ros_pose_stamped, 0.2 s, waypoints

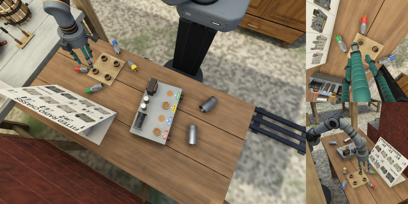R 527 -404 153, 14 -4 -99, -38 -93 -2, 62. Base. Camera 743 122 820, -24 -17 -95, -46 89 -4
pose: {position: {x: 0.5269, y: -0.4040, z: 0.1526}, orientation: {x: 0.978, y: -0.193, z: 0.074, w: 0.005}}
gripper: {position: 0.0620}
base: {forward: 0.0000, left: 0.0000, turn_left: 0.000}

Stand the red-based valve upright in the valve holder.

pose: {position: {x: 0.5328, y: -0.4477, z: 0.1216}, orientation: {x: 0.990, y: -0.115, z: 0.081, w: 0.006}}
